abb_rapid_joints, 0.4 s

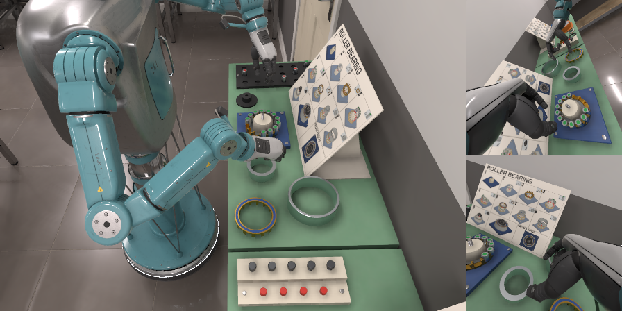R joints 6 42 -5 129 46 -72 41, 419 -225 976, 0 43 -91, 100 0 0, 42, tips 15 7 124, 15 86 125, 7 44 74. L joints 61 34 -57 117 63 -77 14, 428 54 1033, -3 0 -100, -54 84 1, 19, tips 15 -23 124, 15 -71 125, 6 -44 74. Torso joints 364. Base. Camera 357 -808 1637, -3 67 -75, 100 0 -4
T_ROB_R: MoveAbsJ [6.2,42.4,-5.3,129.4,46.5,-72.3,40.6], vmax, fine, tool0;
T_ROB_R: g_MoveTo 42.4;
T_ROB_R: Set_thumb [14.8,7.3,124.3];
T_ROB_R: Set_index [14.8,85.7,125.3];
T_ROB_R: Set_middle [6.6,43.7,74.2];
T_ROB_L: MoveAbsJ [61.2,33.9,-56.7,117.0,62.6,-76.9,13.5], vmax, fine, tool0;
T_ROB_L: g_MoveTo 18.8;
T_ROB_L: Set_thumb [15.1,-23.4,124.1];
T_ROB_L: Set_index [15.4,-70.9,125.4];
T_ROB_L: Set_middle [6.1,-43.6,74.3];
Set_torso [364.3];
Set_base [0.0,0.0,0.0];

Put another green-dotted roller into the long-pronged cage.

T_ROB_R: g_MoveTo 42.3;
T_ROB_R: Set_thumb [14.8,7.4,124.3];
T_ROB_R: Set_index [14.7,85.9,125.3];
T_ROB_R: Set_middle [6.6,43.9,73.7];
T_ROB_L: MoveAbsJ [61.7,39.8,-52.3,106.4,65.6,-73.6,6.6], vmax, fine, tool0;
T_ROB_L: Set_thumb [15.3,-23.3,124.1];
T_ROB_L: Set_index [15.3,-70.8,125.4];
T_ROB_L: Set_middle [6.0,-43.8,74.4];
